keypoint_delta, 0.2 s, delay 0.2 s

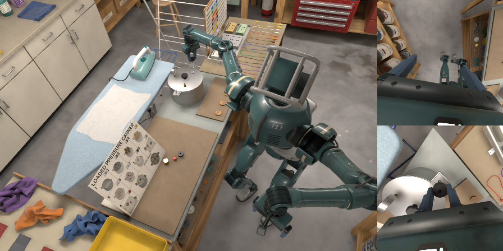R -105 1206 1478, 1 100 -1, 84 -1 54, 32. L 174 986 308, 0 100 1, -65 0 76, 110. Base. Camera 1409, -9 79 60, 99 11 0

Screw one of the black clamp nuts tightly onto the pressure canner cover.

R499507499506501505493501497 L500500500 B500500500
